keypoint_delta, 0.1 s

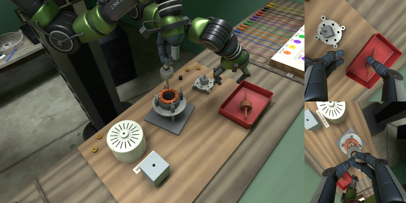R 8 365 481, -12 99 10, -37 -14 92, 0, tips 0 -6 144, 12 9 147, -12 0 143. L 245 540 549, 7 98 17, 98 -4 -21, 53, tips 0 36 145, 12 -34 147, -12 -35 146. Base. Camera 658, -9 75 65, 99 11 0

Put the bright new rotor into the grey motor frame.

R501499500499499500499499500t500516492i500477488m500491495 L470500547495503496482501467i500500500m500500500 B500500500
